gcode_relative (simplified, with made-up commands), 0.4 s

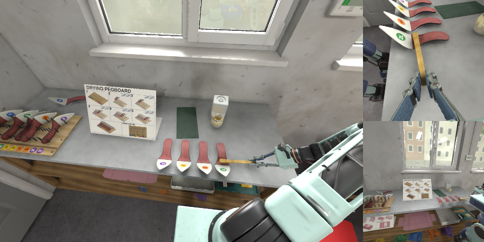R 384 -196 33, 11 69 -72, 98 3 18, 13. Base. Head 6 49. Camera -2 144 762, 66 7 -75, 10 -99 0

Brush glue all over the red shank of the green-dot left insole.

G91 G1 X0.5 Y-35.1 Z-1.5 A-0.5 B-0.1 C0.0 S9.3
